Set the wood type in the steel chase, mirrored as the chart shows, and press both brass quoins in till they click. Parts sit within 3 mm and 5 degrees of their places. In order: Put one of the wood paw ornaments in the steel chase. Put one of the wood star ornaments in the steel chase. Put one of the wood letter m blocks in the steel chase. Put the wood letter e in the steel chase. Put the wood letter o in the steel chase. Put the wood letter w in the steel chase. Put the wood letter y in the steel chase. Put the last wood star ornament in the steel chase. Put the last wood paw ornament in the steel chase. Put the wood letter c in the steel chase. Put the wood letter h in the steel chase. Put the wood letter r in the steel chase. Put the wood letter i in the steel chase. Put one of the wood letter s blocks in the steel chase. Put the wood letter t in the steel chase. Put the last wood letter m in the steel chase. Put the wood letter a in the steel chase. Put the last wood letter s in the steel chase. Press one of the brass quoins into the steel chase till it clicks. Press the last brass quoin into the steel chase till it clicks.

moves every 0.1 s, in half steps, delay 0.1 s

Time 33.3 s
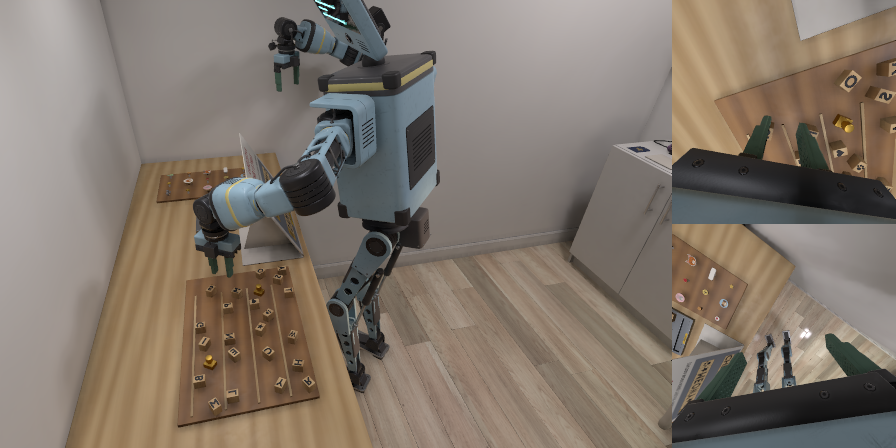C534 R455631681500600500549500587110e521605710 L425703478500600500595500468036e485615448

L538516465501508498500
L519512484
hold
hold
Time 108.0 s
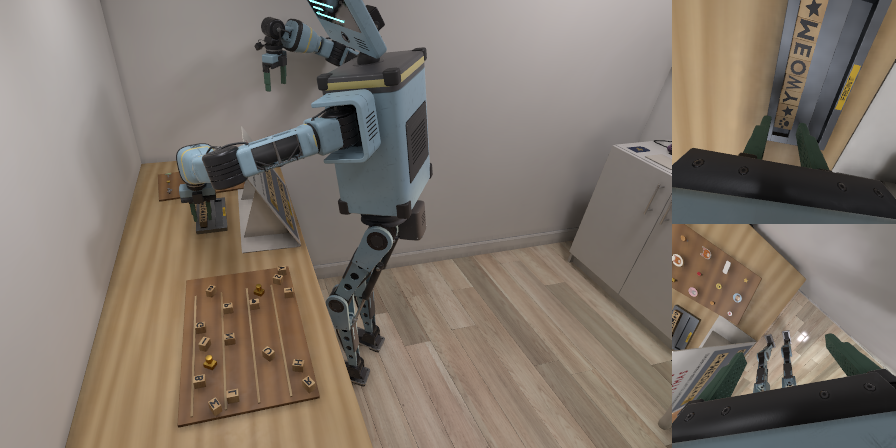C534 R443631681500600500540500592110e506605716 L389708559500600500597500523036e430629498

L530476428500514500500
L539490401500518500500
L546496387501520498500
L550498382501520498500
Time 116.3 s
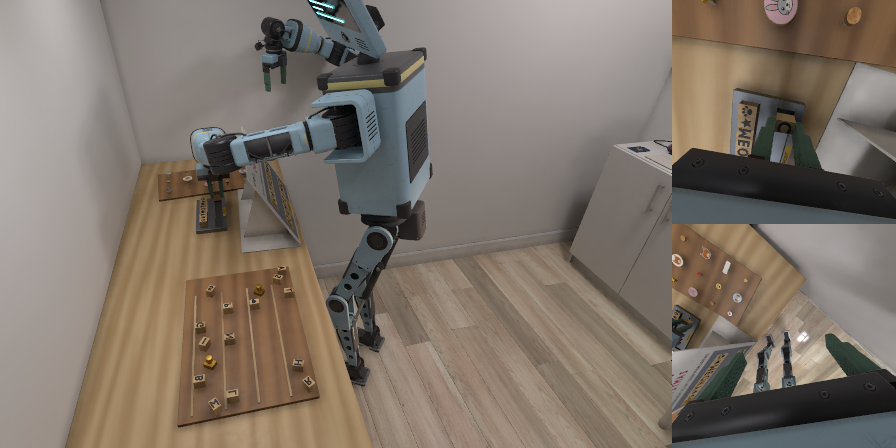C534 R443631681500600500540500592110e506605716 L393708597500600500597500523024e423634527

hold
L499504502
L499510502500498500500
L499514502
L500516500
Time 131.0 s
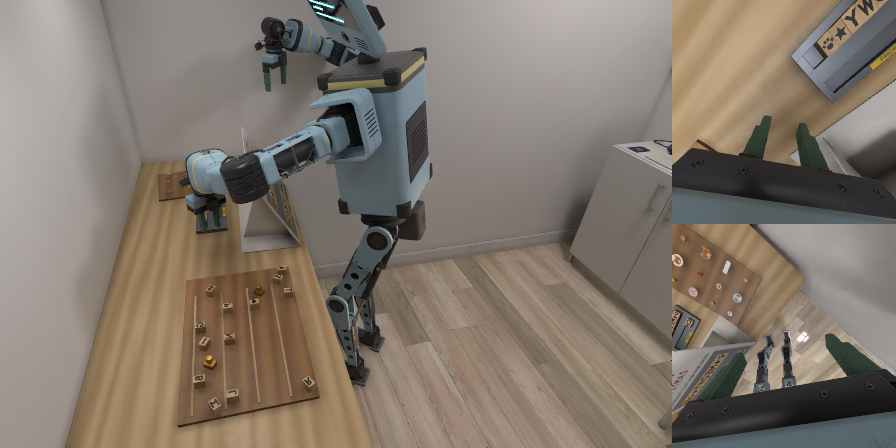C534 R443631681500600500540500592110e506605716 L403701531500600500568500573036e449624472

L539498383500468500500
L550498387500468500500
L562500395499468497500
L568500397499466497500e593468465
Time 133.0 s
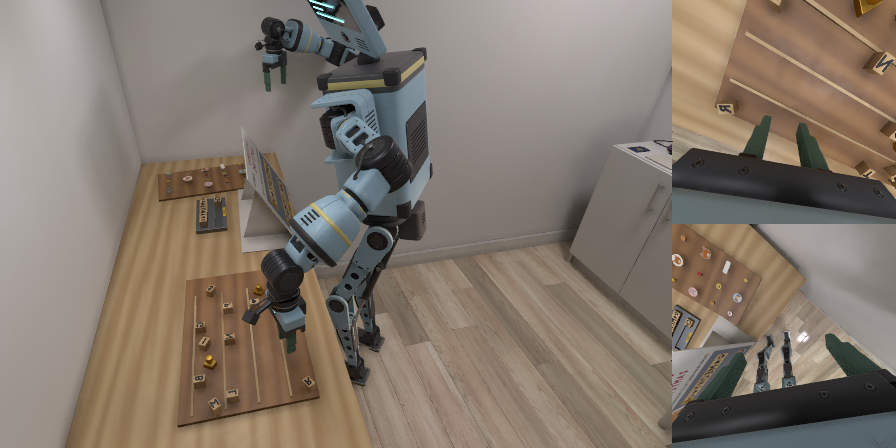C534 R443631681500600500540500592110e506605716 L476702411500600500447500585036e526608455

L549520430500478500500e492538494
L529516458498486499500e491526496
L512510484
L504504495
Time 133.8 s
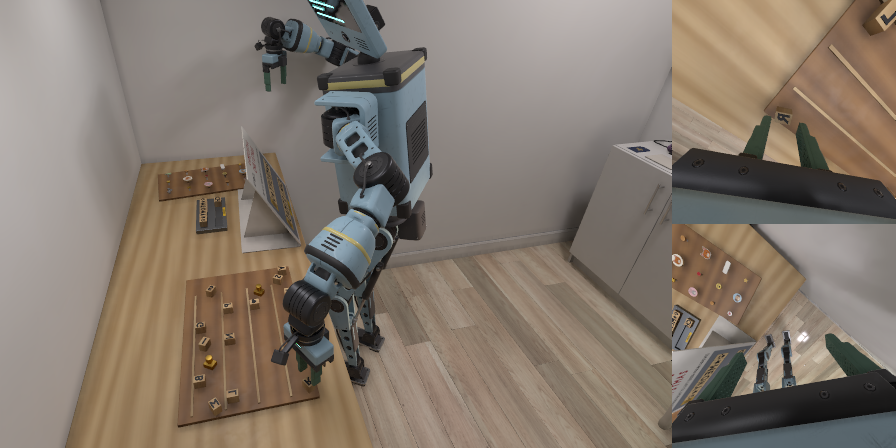C534 R443631681500600500540500592110e506605716 L485707398500600500435500576036e525615454

L501526498
L503524499
L500518500
L500508500
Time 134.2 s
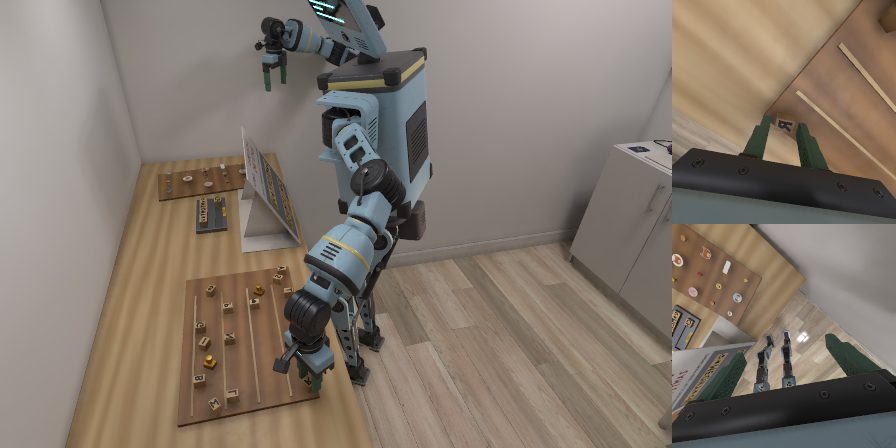C534 R443631681500600500540500592110e506605716 L486712398500600500435500576036e523618454

hold
hold
L500500500500500500482
hold
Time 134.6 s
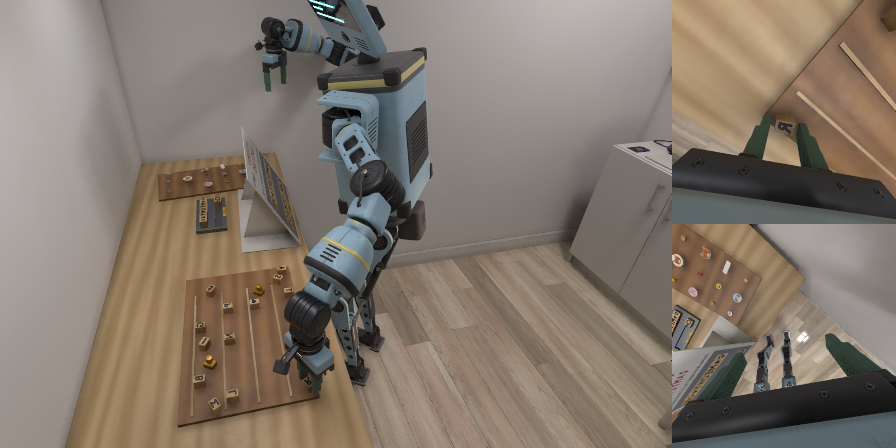C534 R443631681500600500540500592110e506605716 L486712398500600500435500576036e523618454

hold
hold
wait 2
L500482500
L499464502
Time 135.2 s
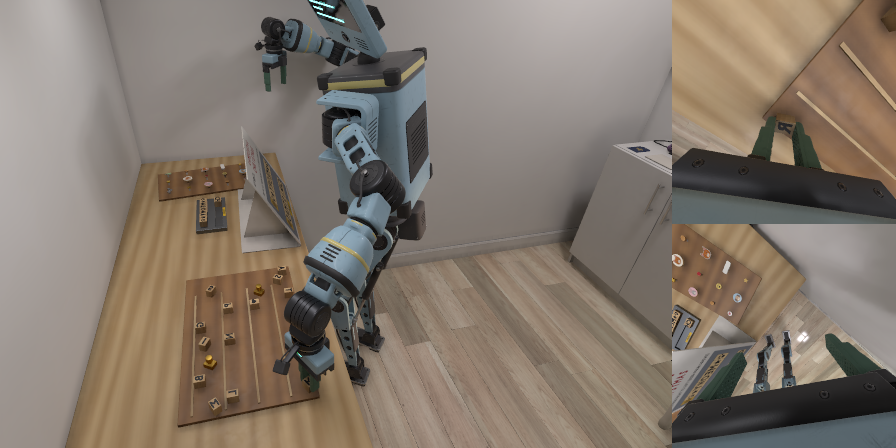C534 R443631681500600500540500592110e506605716 L486712398500600500435500576024e523618454

L494450508500502500500
L486446520500506500500
L466462548500516500500e514460507
L446482576500526500500e508466506
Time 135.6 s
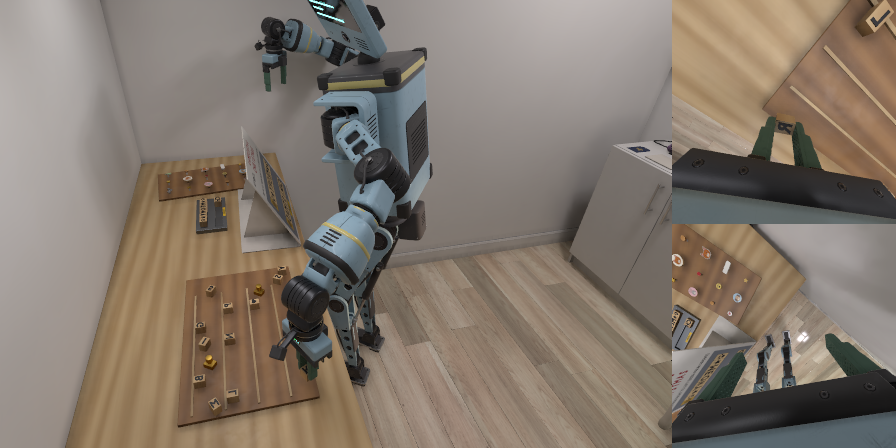C534 R443631681500600500540500592110e506605716 L483701401500600500438500579024e527608455

L432494594500532500500e496468503
L426498602502534501500e485472499
L423500605502534501500e475478497
L424502606503534499500e467484495
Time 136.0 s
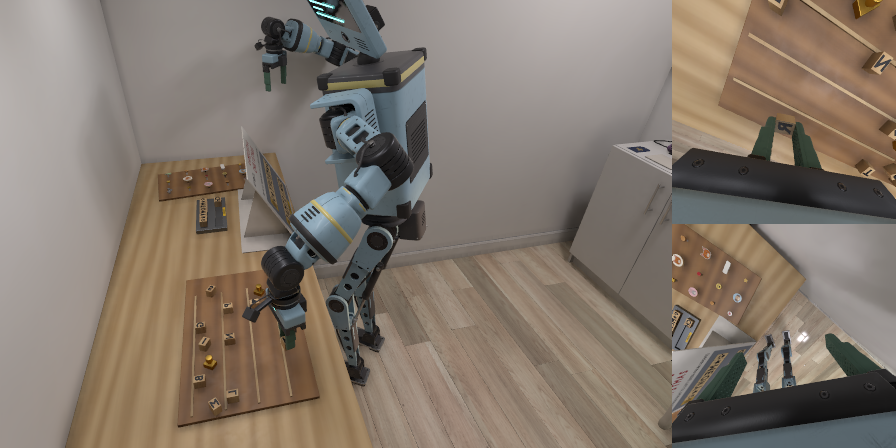C534 R443631681500600500540500592110e506605716 L468700423500600500459500591024e524601455

L424502606502534501500e461490492
L424500606500536500500e455496492
L427500605500536500500e448504493
L426502607500536500500e439510493
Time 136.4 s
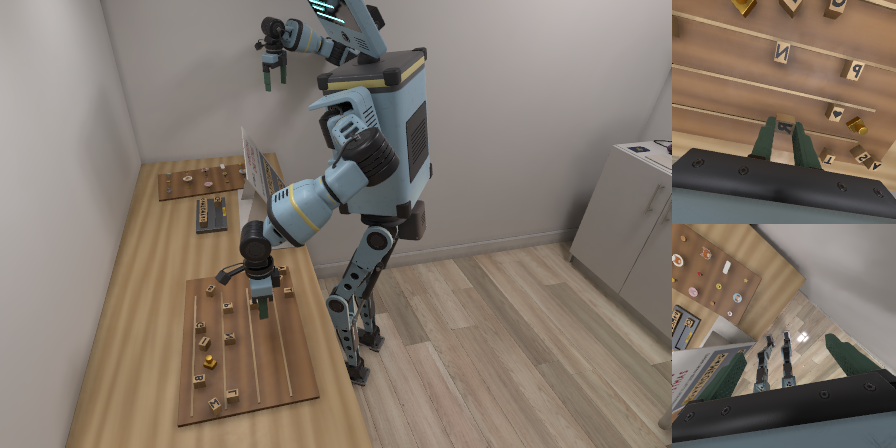C534 R443631681500600500540500592110e506605716 L452700446500600500485500599024e514600453

L424500606502534501500e433516492
L424500606502534501500e425522495
L425502604500536500500e419528498
L424502606500536500500e411534504
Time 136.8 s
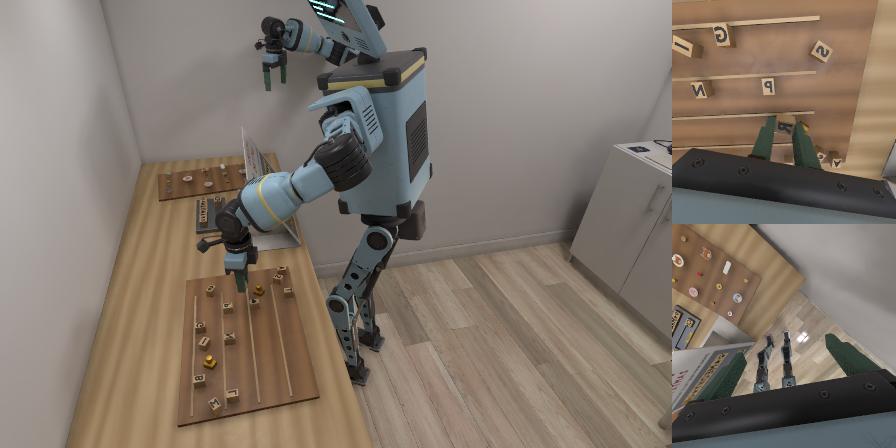C534 R443631681500600500540500592110e506605716 L436700470500600500512500599024e497605452

L424498606502534501500e411536510
L426500607500534500500e405542518
L426502607500536500500
L426500607502536501500
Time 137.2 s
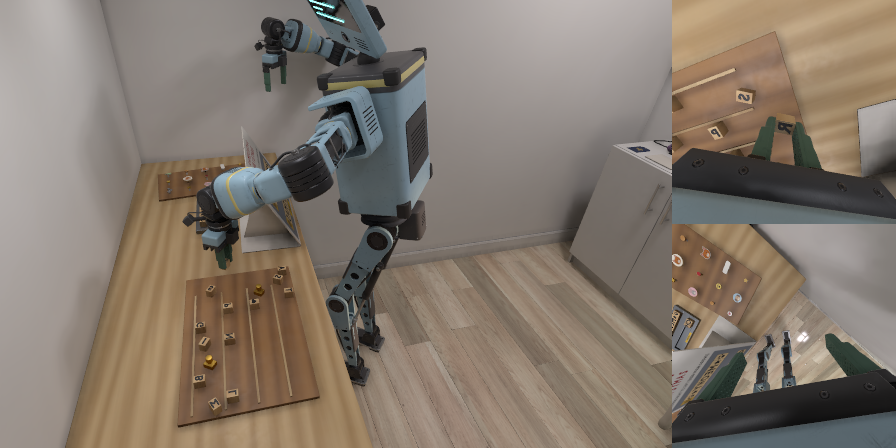C534 R443631681500600500540500592110e506605716 L421700491500600500535500594024e481611454

L436500609500534500500
L448500617500534500500
L459502622500534500500
L466500626500536500500
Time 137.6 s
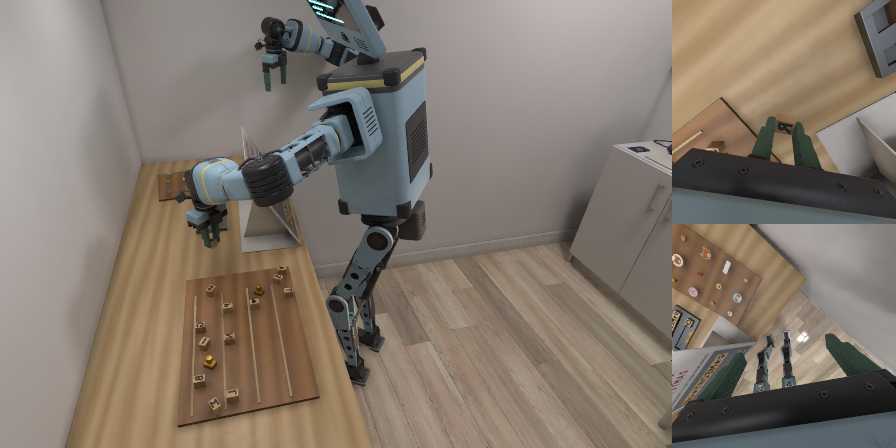C534 R443631681500600500540500592110e506605716 L406700519500600500562499579024e455622467

L469500625502536501500
L469500625502534501500e423522581
L470500626500534500500
L470500626499534502500
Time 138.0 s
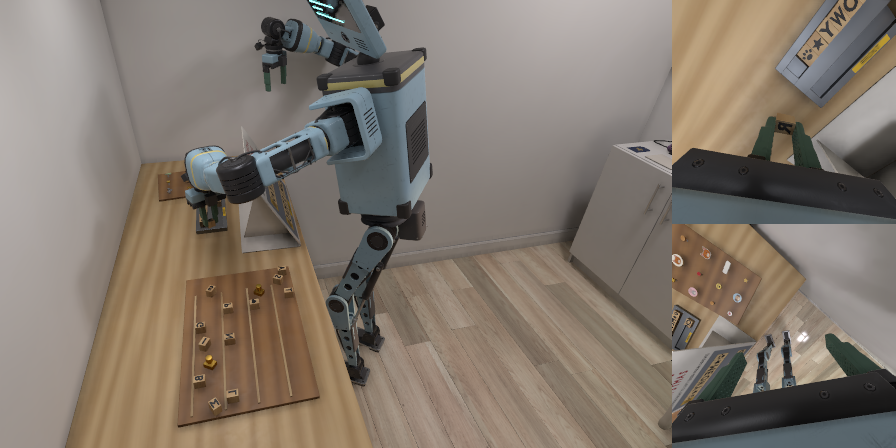C534 R443631681500600500540500592110e506605716 L399700547501600500581499559024e438628485

L472506626502536501500
L473508625502536501500
L486516616500532500500
L501522603500528500500
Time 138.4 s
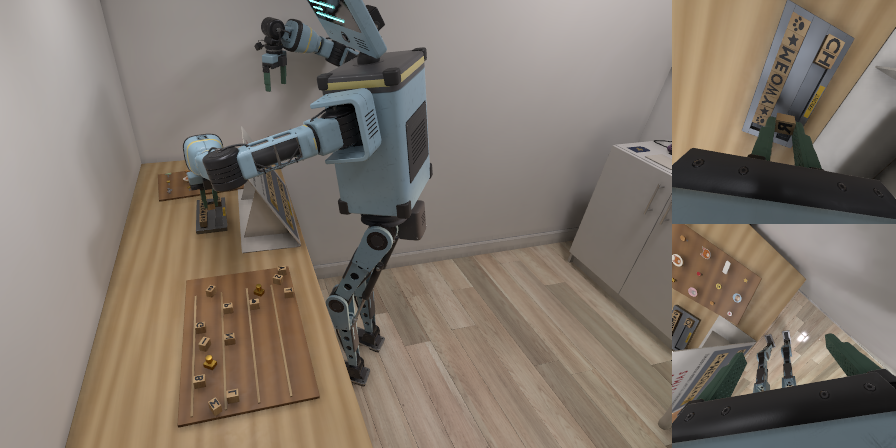C534 R443631681500600500540500592110e506605716 L394701575501600500594499535024e426633509

L507520568501518503500
L508516535501510503500
L506518512
L501520503e499502506
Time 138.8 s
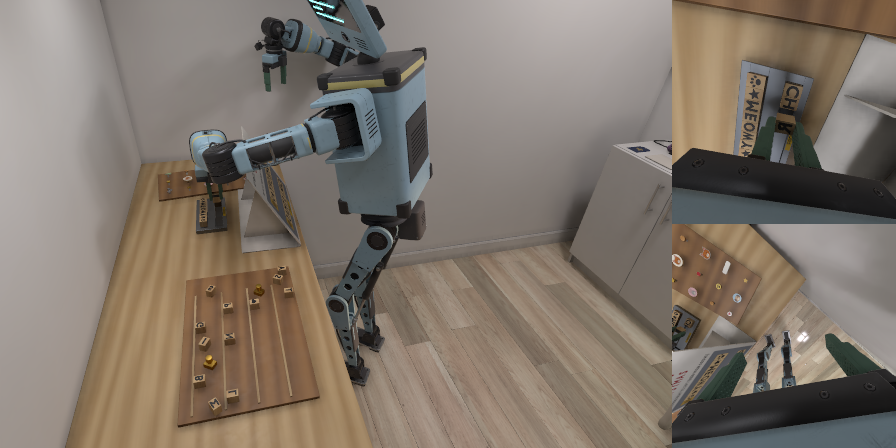C534 R443631681500600500540500592110e506605716 L395705588500600500597500523024e425636517

L498514499
hold
hold
hold
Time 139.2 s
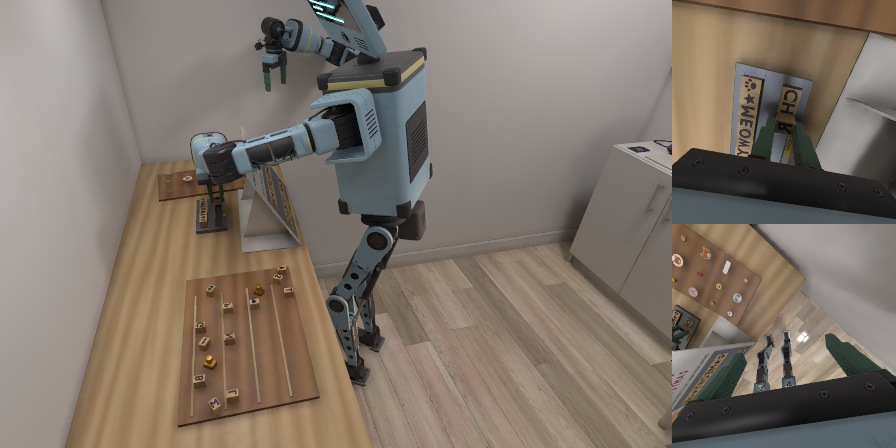C534 R443631681500600500540500592110e506605716 L395708588500600500597500523024e425636518

L499504502
L499510502
L501514503
L500516500
L500516500
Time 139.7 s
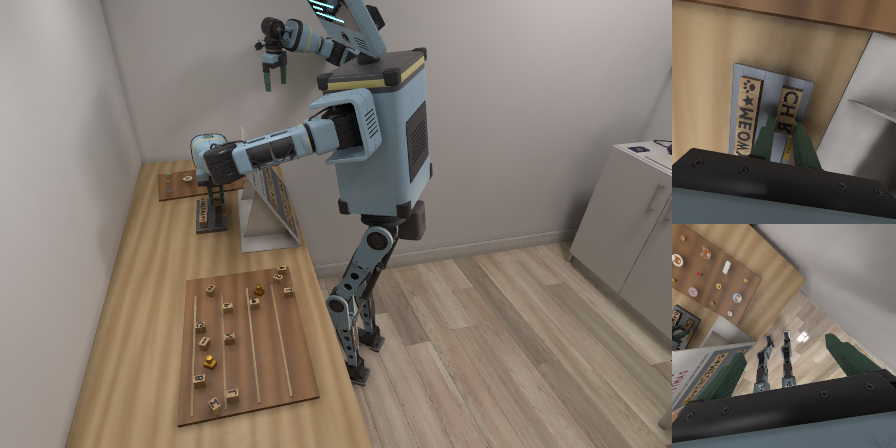C534 R443631681500600500540500592110e506605716 L395710589500600500597500523024e425637519

L499512502
L498506504
L498504504
hold
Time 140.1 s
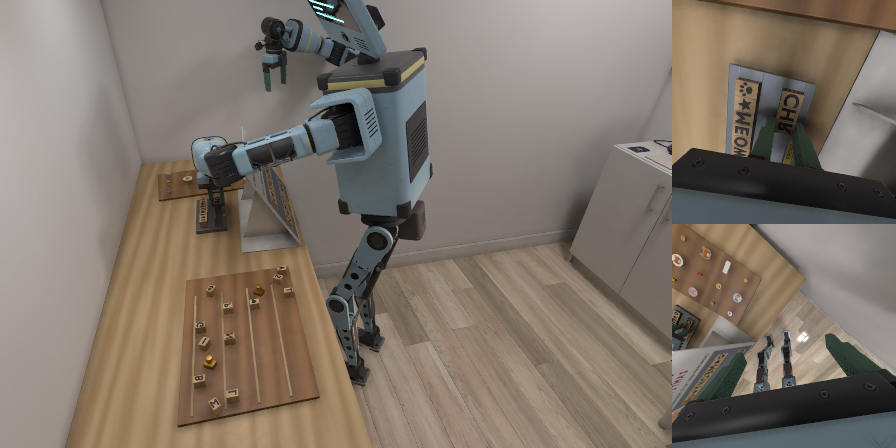C534 R443631681500600500540500592110e506605716 L395712589500600500597500523024e425638520

hold
L500500500501500498512
hold
hold
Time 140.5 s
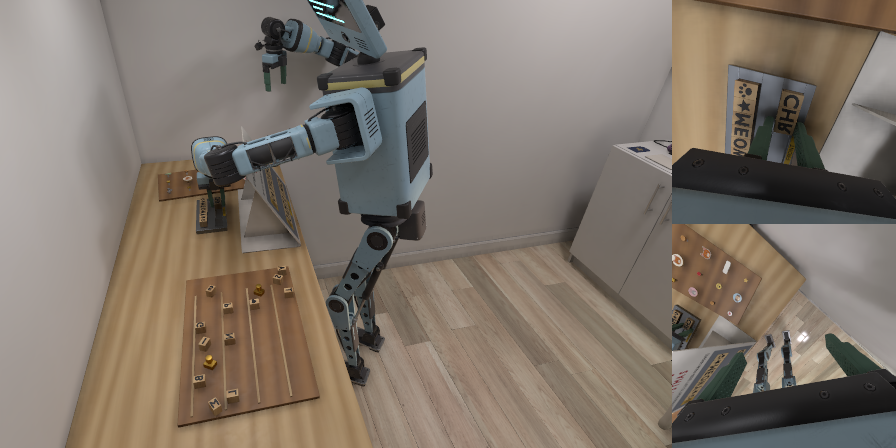C534 R443631681500600500540500592110e506605716 L395713589501600500597499523036e425638520

hold
L500496500
L500482500
L498466499
L498454490
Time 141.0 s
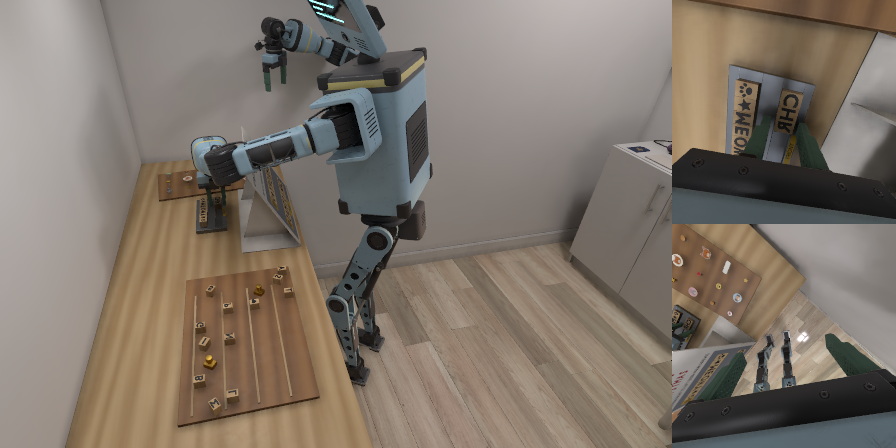C534 R443631681500600500540500592110e506605716 L395710589500600501597499523036e425636519

L498452477500496500500
L493464446500488500500
L493484412500484500500
L505496389500480500500
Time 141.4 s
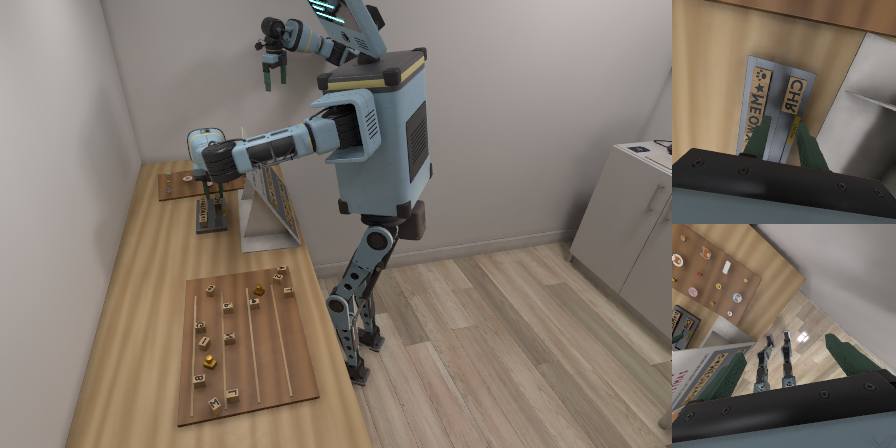C534 R443631681500600500540500592110e506605716 L394701580500600501596500529036e427632507

L517500382500478500500
L523500378498478499500
L523500378498478499500
L523500378500478500500
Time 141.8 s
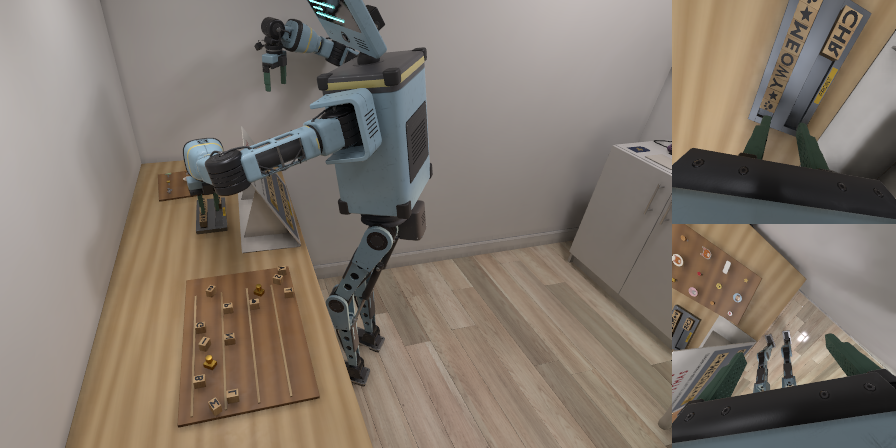C534 R443631681500600500540500592110e506605716 L397701557500600500591500542036e434630491

L523500378500478500500
L523500378499478497500
L525500379499478497500
L525500379500476500500
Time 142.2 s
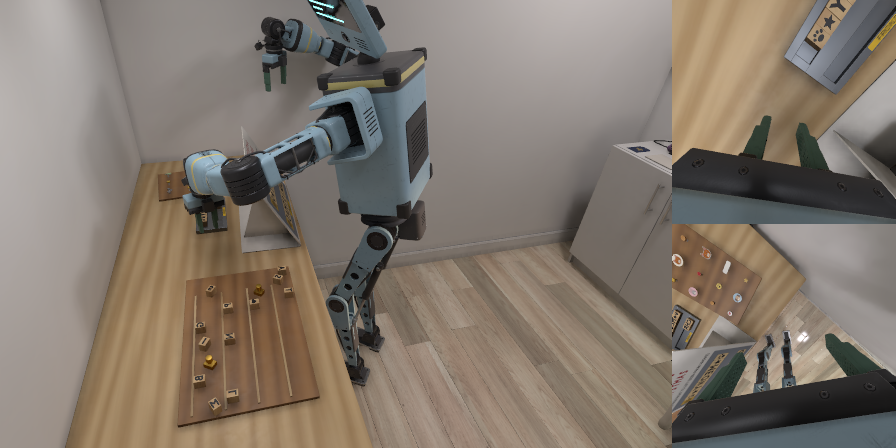C534 R443631681500600500540500592110e506605716 L402701527501600500581499559036e454623469

L525500379500478500500
L525500379500478500500
L523500378500478500500
L523500378498478499500e560476473
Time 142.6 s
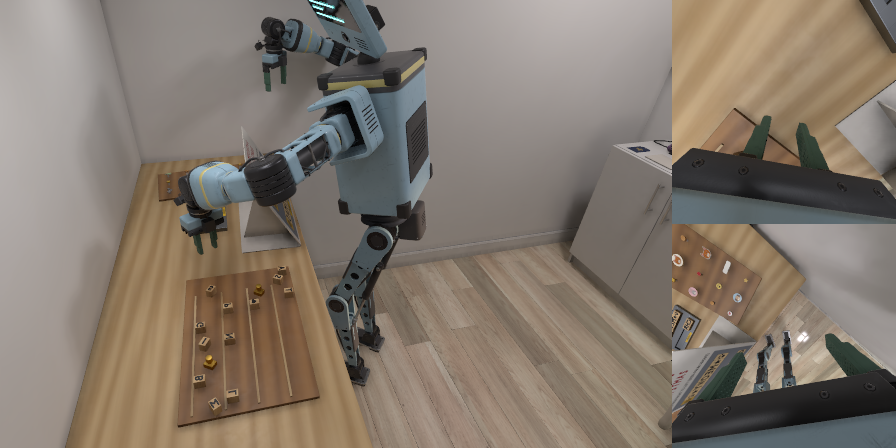C534 R443631681500600500540500592110e506605716 L408701500500600501569499572036e470615459

L523498378498478499500e561484476
L524498381500478500500e553484481
L523498378500476500500
L526504377498478499500
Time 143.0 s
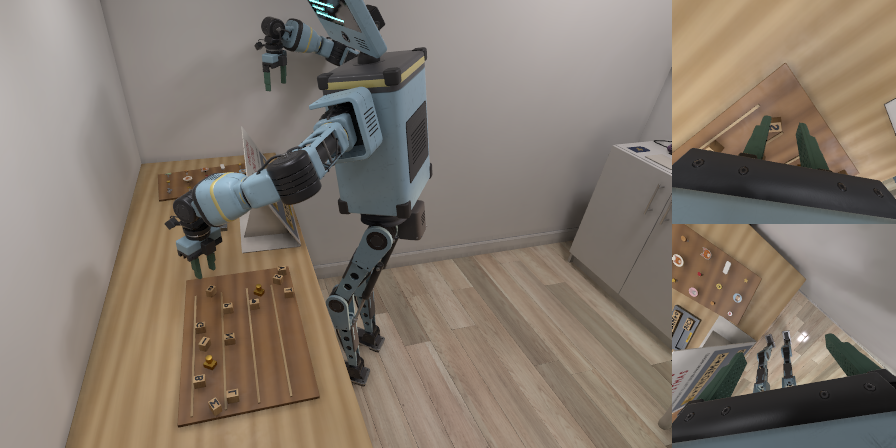C534 R443630681500600500540500592110e506605716 L413701472500600501556499583036e481611455

L523500380499478502500
L525502379500478500500
L525506379500478500500
L523514389498478499500
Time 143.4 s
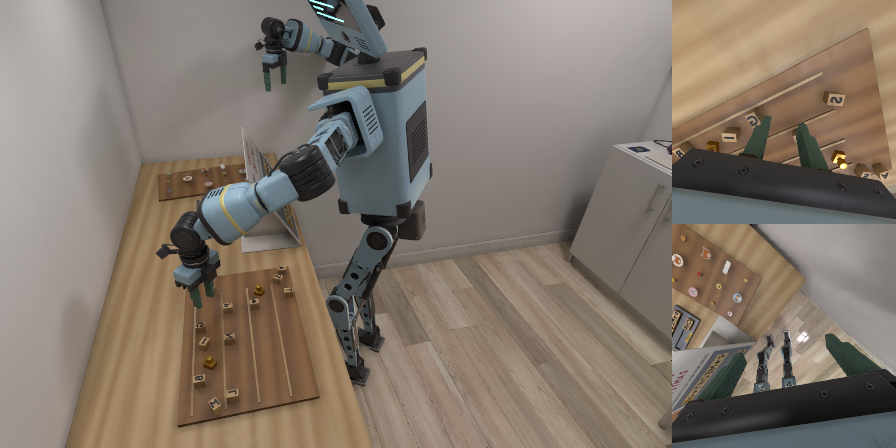C534 R443631681500600500540500592110e506605716 L417702449500600501542499591036e485610454

L518520402498482499500e490520502
L513518433500488500500e488518503
L505512467499494502500
L502506487
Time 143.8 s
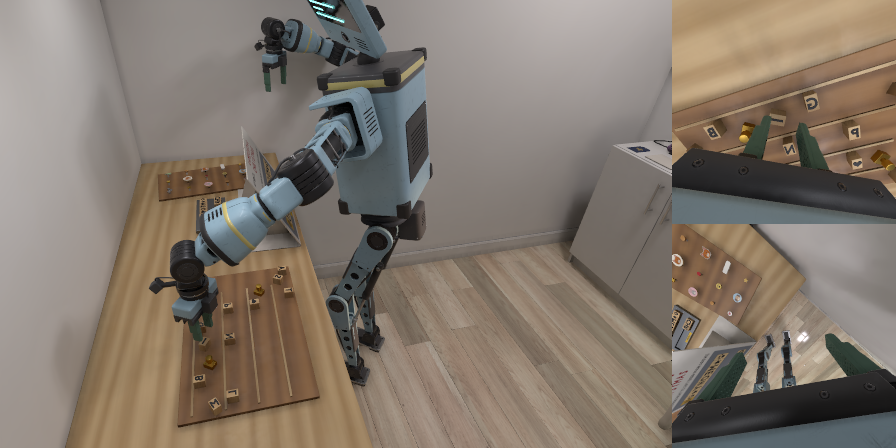C534 R443631681500600500540500592110e506605716 L421706427500600501529499596036e483613454

hold
hold
hold
hold
L500502500e505508498
